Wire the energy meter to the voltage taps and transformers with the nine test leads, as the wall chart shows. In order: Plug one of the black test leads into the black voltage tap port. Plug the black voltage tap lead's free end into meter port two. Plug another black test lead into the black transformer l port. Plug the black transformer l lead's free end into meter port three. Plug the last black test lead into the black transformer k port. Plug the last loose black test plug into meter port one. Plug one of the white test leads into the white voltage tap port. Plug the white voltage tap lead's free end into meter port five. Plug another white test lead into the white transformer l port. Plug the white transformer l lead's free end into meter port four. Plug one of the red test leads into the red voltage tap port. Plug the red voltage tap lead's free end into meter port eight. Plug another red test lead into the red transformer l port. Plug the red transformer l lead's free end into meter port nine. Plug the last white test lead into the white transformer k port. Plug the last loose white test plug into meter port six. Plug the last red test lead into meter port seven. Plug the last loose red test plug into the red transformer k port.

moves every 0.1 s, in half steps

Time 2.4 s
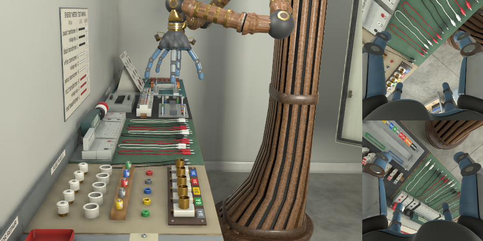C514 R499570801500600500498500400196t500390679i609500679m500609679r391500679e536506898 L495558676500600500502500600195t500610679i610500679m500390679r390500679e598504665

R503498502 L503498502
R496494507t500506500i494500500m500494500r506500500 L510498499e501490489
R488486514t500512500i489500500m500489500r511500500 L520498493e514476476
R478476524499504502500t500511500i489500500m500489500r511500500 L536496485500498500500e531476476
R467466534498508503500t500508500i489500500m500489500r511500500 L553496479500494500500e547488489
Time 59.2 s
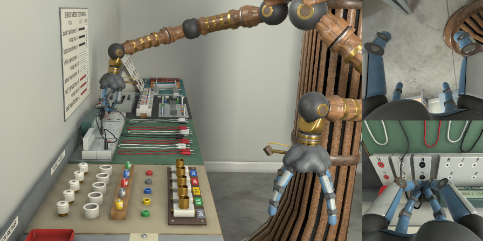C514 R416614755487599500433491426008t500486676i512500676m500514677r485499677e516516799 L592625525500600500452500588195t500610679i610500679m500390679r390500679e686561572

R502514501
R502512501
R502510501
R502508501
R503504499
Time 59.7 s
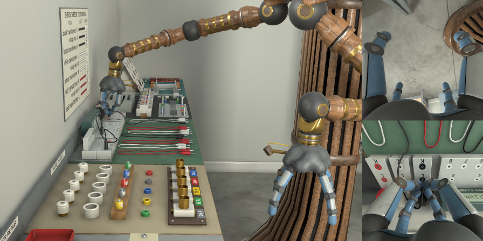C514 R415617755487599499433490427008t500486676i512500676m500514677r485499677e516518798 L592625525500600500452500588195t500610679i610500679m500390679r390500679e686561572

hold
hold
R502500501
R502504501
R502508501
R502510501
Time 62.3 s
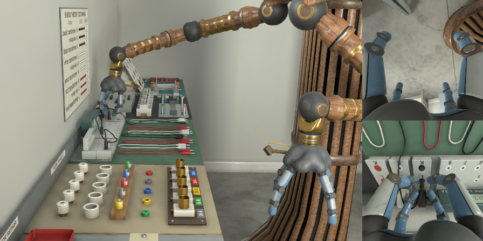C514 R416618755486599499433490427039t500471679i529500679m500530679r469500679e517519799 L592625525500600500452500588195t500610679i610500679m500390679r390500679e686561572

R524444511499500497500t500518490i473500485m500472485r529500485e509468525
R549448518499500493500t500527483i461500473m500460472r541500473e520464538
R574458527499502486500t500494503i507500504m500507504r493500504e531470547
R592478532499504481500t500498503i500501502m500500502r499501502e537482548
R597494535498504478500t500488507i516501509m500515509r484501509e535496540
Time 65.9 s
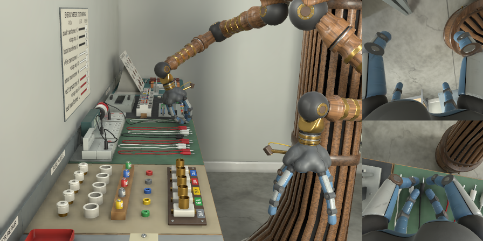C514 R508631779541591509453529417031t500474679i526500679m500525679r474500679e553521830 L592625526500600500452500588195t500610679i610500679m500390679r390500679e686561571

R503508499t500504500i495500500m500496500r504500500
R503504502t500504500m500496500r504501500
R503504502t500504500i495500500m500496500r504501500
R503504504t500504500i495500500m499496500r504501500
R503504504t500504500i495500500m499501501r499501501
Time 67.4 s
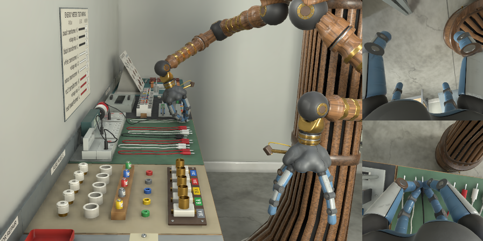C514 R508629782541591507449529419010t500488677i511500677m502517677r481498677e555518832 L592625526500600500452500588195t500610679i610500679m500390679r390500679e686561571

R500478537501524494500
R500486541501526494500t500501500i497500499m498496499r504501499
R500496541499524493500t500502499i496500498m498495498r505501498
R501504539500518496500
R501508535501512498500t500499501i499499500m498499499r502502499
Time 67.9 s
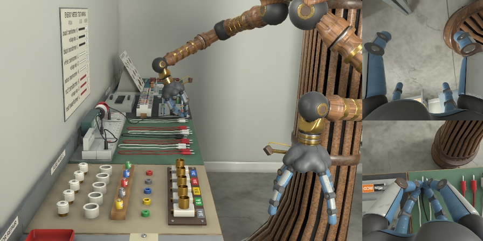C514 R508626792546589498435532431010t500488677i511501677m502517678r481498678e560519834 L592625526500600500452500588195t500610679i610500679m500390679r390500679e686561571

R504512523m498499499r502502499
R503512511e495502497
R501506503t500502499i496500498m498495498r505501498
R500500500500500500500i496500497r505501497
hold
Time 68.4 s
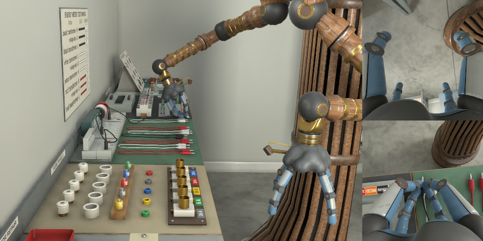C514 R508628796547588497433533433010t500488677i511501677m502517677r482498678e560519834 L592625526500600500452500588195t500610679i610500679m500390679r390500679e686561571

Rt500499500i500499500m498499499r502502499
hold
R501500498501500498500
R498500499500500488500t500498501i502500500m497499500r501502500
R496502500498500478500t500495501i506500501m498501501r499501501
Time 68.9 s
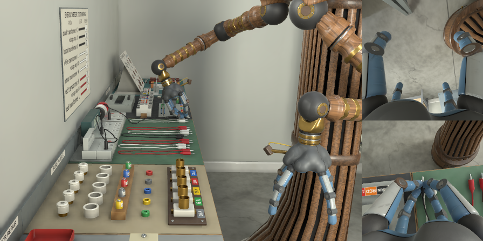C514 R508629796550586496434535433013t500486677i512500677m502518678r481499678e558520833 L592625526500600500452500588195t500610679i610500679m500390679r390500679e686561571

R491504500498500474500t500493501i508500501m498502501r498501501
R492506498498500474500i507500502m498502501
R496510500501498478500m497503501r498503501
R498512499500498484500i501500500m498501500
Rt500505498i493500496m499492496r507502496
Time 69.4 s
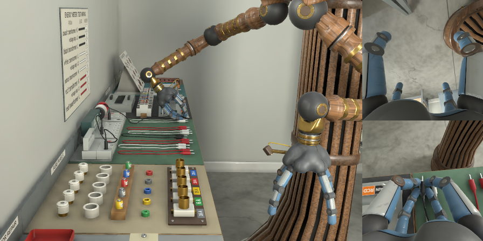C514 R506630796568573495444548432022t500479678i520500679m500521679r479500679e545526824 L592625525500600500452500588195t500610679i610500679m500390679r390500679e686561571

R502502501501500498500t500512494i483500490m500482490r517500490
Rt500517490i475500485m500474484r526500484
R503496499t500515491i478500487m498476485r524501485
R501492498t500513492i480500487m496478486r523503485
R501490498t500512493m495479487
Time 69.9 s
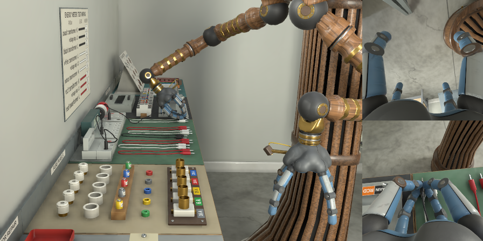C514 R506630796568573496444548433008t500486675i512501675m503514675r484498676e545526823 L592625525500600500452500588195t500610679i610500679m500390679r390500679e686561571

R501484498i481498487r523504485
R501478494e497484505
R495472488e490480501
R489470483m494479486r523505485
R480470478
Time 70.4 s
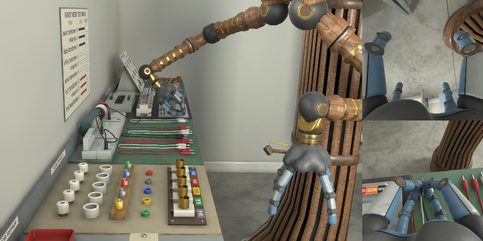C514 R505624794568573496444548433008t500486675i512501675m503514676r484498676e543522824 L592625526500600500452500588195t500610679i610500679m500390679r390500679e686561571

R477474476
R484484484
R496494495
Ri481497487m493479486r524506485
hold
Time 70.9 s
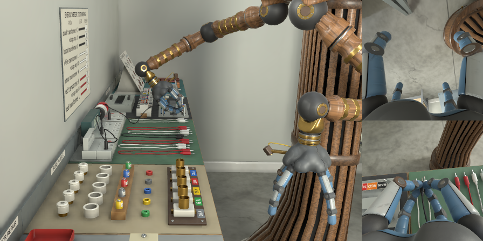C514 R501621791568573496444548433008t500486675i512501675m503514676r484498676e541521822 L592625525500600500452500588195t500610679i610500679m500390679r390500679e686561571

hold
hold
R498486492m492479486r524507484
R492472482
R480464466501500503500
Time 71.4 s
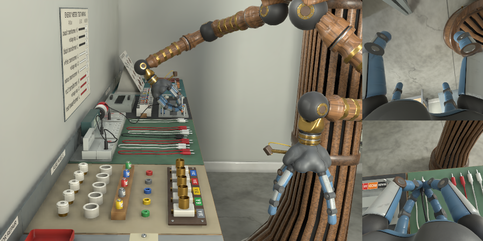C514 R499617788568573496444548433008t500486675i512501675m502514676r484498676e540520822 L592625526500600500452500588195t500610679i610500679m500390679r390500679e686561571

R470464447501500507500e477482487
R460466428500498516500e477478487
R455466416500498525500i481496488m491479486r525508484e482476492
R455468409500498532500e485478494
R453472408500498537500e489480496
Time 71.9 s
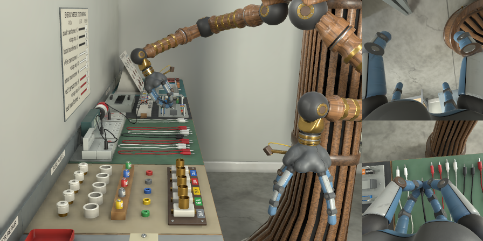C514 R487609766551586498436536432008t500486675i511500675m502514676r484498676e535514820 L592625525500600500452500588195t500610679i610500679m500390679r390500679e686561571

R454474406498498537500e486484492
R454478406498498537500e483488489
R452480405499498538500t500511493m490479485r526508482e479488484
R454480406499498538500e477492480
R451480407498498540500e474492477
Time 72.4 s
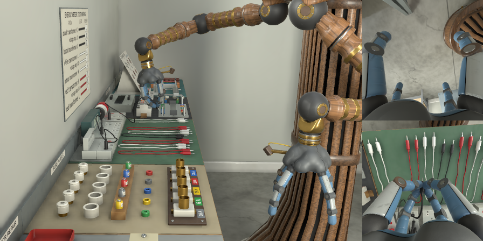C514 R472604740518598499430512430008t500486675i511500675m502514676r484498676e529510816 L592625525500600500452500588195t500610679i610500679m500390679r390500679e686561571

R447484409498498540500i482495488r525509483e472494473
R446486411499498538500e467498465
R444488412499496538500e466500463
R438490413498496540500e464502457
R434492418498498540500
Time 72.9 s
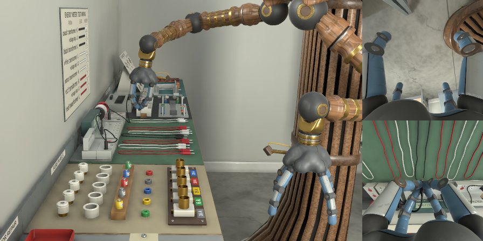C514 R454600716483598499432487428008t500487675i511500675m502514676r484499677e519509805 L592625525500600500452500588195t500610679i610500679m500390679r390500679e686561571

R431496423499498538500
R428504428500498537500i483496489m489479486r525509483
R426518436500498530500e467524440
R427532446500498521500e469526440
R444546465t500513493i481500487m498478486r524501485e480534450
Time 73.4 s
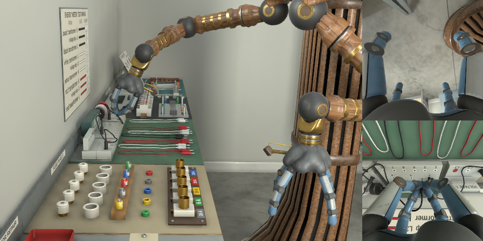C514 R435604698460592499438472427008t500487675i511500675m502514676r484499677e509514789 L592625525500600500452500588195t500610679i610500679m500390679r390500679e686561572

R465556481500500504500e489536462
R483548493
R496532503
R502518505t500513491i480499486m497477485r525502484
R502506505499500502500
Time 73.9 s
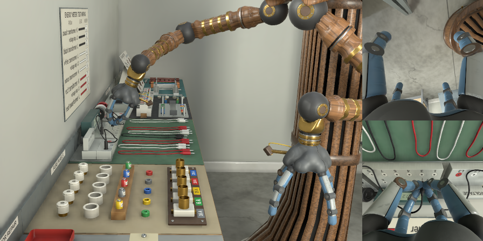C514 R430614695458591499438471427007t500487676i511501675m503514676r484498677e508521783 L592625525500600500452500588195t500610679i610500679m500390679r390500679e686561572

hold
Rt500511493i483499489m497480488r522502487
Rt500507496i487499493m497485492r517502491
hold
Rm497485491
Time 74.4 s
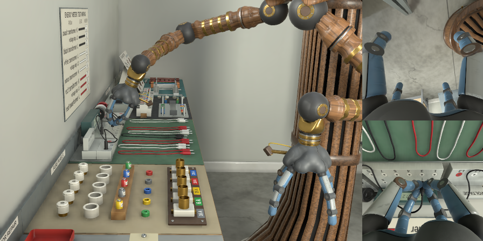C514 R430614695458591499439471427008t500486676i511500675m503514676r483498677e508521784 L592625525500600500452500588195t500610679i610500679m500390679r390500679e686561572

Rt500508495r518502490
hold
R503498504
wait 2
R501498503
hold
R501502503501500498500
R501508503500500496500
R500512500501500494500
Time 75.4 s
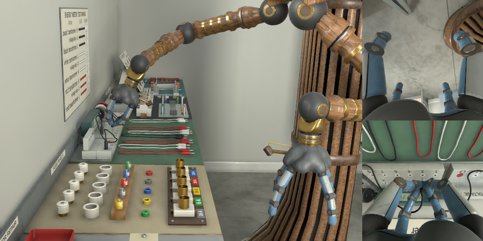C514 R430615696460592499438472427008t500486676i512500675m503514676r484498677e508521783 L592625525500600500452500588195t500610679i610500679m500390679r390500679e686561572

R500512500
R502512501
R503510502
R503506502
hold
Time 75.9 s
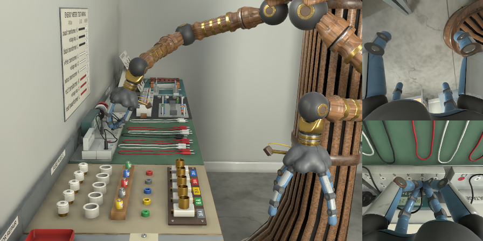C514 R430619696461592499438473427008t500486676i511500675m503514676r483498677e508523782 L592625525500600500452500588195t500610679i610500679m500390679r390500679e686561572

R501500503
hold
hold
R503502504
R503506504
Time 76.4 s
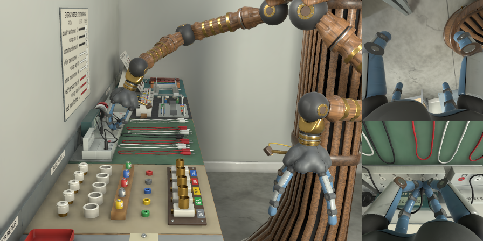C514 R430619696461592499438473427008t500486676i511500675m503514676r483498677e508523782 L592625525500600500452500588195t500610679i610500679m500390679r390500679e686561572

R501510503t500510495i485500491m497483490r520502489
R501514503t500511493i483500488m497481487r522502486
R501514503t500513492i480500487m497478486r525502484
R501512503t500514491i479499486m497476485r526502483
R501516503
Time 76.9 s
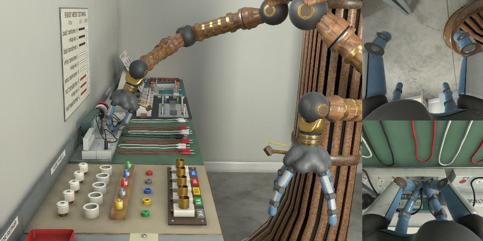C514 R430621696461592499438473427007t500487676i511501675m503514676r484498677e508525781 L592625525500600500452500588195t500610679i610500679m500390679r390500679e686561572

R501518503
R501516503
hold
hold
R501510503t500511493i483499488m497480486r523502485
R501508503t500500498i496499496m497494494r509502493
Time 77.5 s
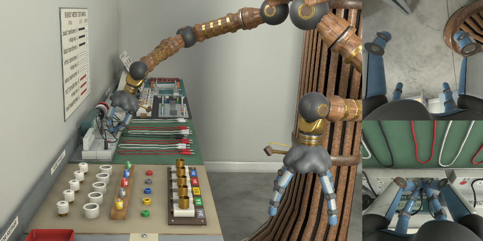C514 R430622696461592499438473427007t500487675i511501675m503513676r484498677e509525781 L592625525500600500452500588195t500610679i610500679m500390679r390500679e686561571

R501506503t500488502i512499502m497510501r493502500
R503504504t500484503i518499504m497515503r487502502
R505496503t500484504i519499505m497516504r486502503
R506488501t500487504i511500503m499510502r491500502
R506480501t500490504i508500503m500503501r497500501
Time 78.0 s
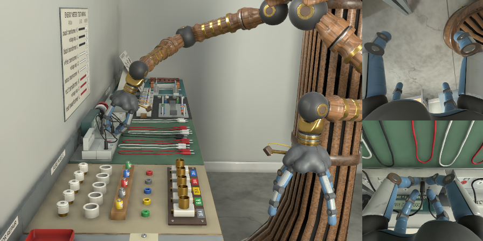C514 R430622696461592500438473427035t500474677i527500678m500528678r471500679e509525782 L592625525500600500452500588195t500610679i610500679m500390679r390500679e686561572

R505468503t500498502i500500501m500497500r503500500
R510450506498500499500t500506498i492500497m500492497r509500497e499470518
R524440511498500495500t500521490i472500485m500474486r527500485e499462522
R546444523500502484500t500504500i498500501m500499501r501500501e506464531
R568456533499504472500t500507497i491500496m500491496r509500496e509472530
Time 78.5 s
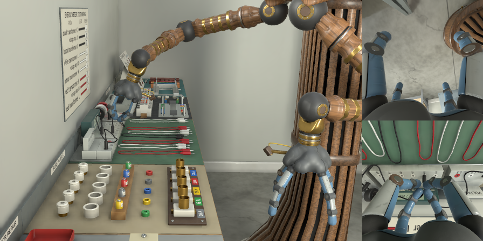C514 R436609698466594499436476427013t500482674i514500672m500514672r487500672e509518787 L592625525500600500452500588195t500610679i610500679m500390679r390500679e686561572

R582478538499506465500t500492505i512500507m500512507r487500507e514482533
R585498540498506462500t500495503e516496529
R587508541499506461500
R587512541499506461500
R585518540499504461500
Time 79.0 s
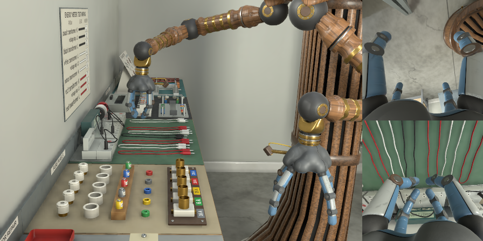C514 R460608709499600499428498431031t500474679i525500679m500525679r475500678e515517797 L592625525500600500452500588195t500610679i610500679m500390679r390500679e686561571

R585522540500504459500e516518516
R583526539500506459500e516520513
R577528538500506463500e518526512
R568530533499504470500e522530514
R560530528499504477500e517526510
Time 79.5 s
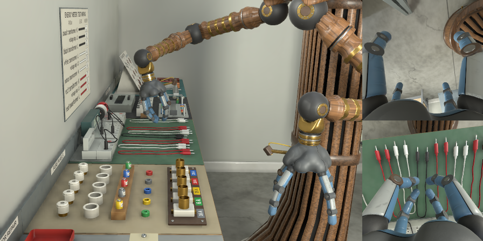C514 R482615719531595497428521434032t500474679i526500679m500526679r474500679e521523802 L592625525500600500452500588195t500610679i610500679m500390679r390500679e686561571

R547526522502502485500
R532516513
R517510507
hold
hold
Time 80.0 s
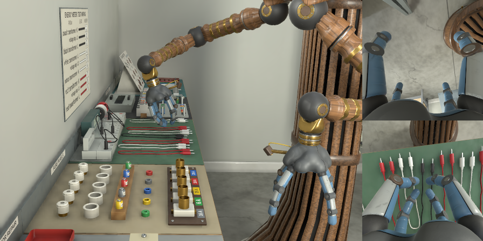C514 R489619722537593497429526435032t500474679i526500679m500526679r474500679e524526804 L592625525500600500452500588195t500610679i610500679m500390679r390500679e686561572

hold
hold
hold
R503498499
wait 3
R511500501497502496500
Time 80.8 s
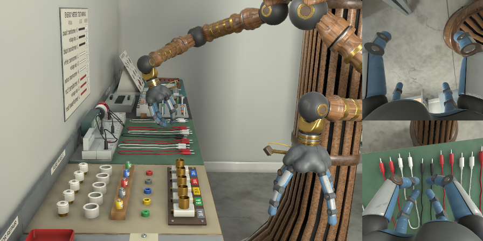C514 R489619722537593497429527435032t500474679i526500679m500526679r474500679e523526804 L592625525500600500452500588195t500610679i610500679m500390679r390500679e686561572

R521500500498504492500
R524498502498506487500
R524498502497508485500
R525502500496512479500
R530504500496514475500
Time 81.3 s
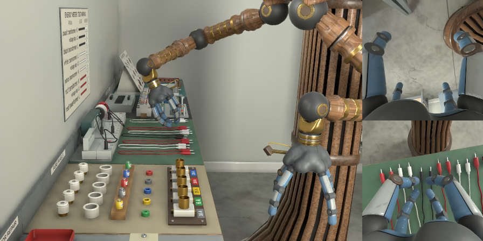C514 R495619721549587491428534439032t500474679i526500679m500526679r474500679e526530804 L592625525500600500452500588195t500610679i610500679m500390679r390500679e686561572

R533508502495514472500
R531514501494514474500e508528493
R527526501496510477500
R520536502498508483500
R513540501
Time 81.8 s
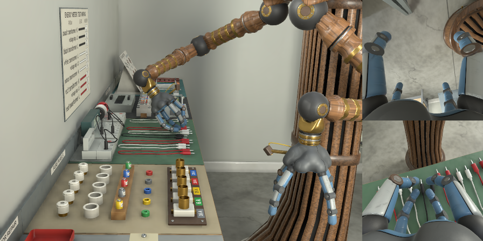C514 R503625721565574482431548446032t500474679i526500679m500526679r474500679e528539802 L592625525500600500452500588195t500610679i610500679m500390679r390500679e686561571

R506538501
R503528502
R503518502t500503500i497500500m500497500r502500500
R503510499t500506500i495500500m500495500r504500500
Ri495500500r504501501
